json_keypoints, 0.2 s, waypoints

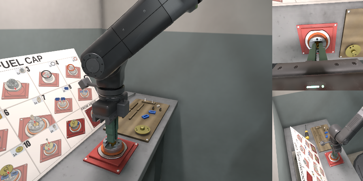R 573 149 49, 0 0 -100, 22 -98 0, 6. Base. Camera 295 455 344, 51 -78 -35, -83 -56 2
{"arm": {"points": [572.8, 148.3, 168.9, 569.8, 161.4, 48.9, 575.5, 135.6, 48.8]}, "base": [0.0, 0.0, 0.000]}

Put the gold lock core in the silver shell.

{"arm": {"points": [574.3, 129.1, 185.5, 568.5, 147.3, 65.5, 579.8, 111.3, 65.5]}}
